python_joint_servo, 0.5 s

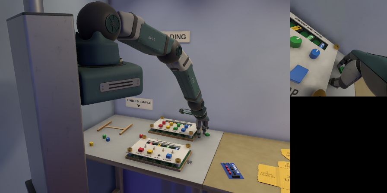R joints -15 99 45 -1 0, 719 187 16, 0 0 -100, 97 25 1, 26, tips 15 18 124, 15 76 126, 6 44 74. Torso joints 893. Base. Camera -223 -601 550, 56 79 -26, 81 -58 -1
arm.servo_j([-0.254, 1.727, 0.780, -0.016, 0.002])
arm.gripper.move(0.026)
arm.move_thumb(0.015, 0.018, 0.124)
arm.move_index(0.015, 0.076, 0.126)
arm.move_middle(0.006, 0.044, 0.074)
torso.move(0.893)
base.move(0.000, 0.000, 0.000)

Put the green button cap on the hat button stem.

arm.servo_j([-0.231, 1.673, 0.905, -0.080, 0.004])
arm.gripper.move(0.027)
arm.move_middle(0.006, 0.043, 0.074)
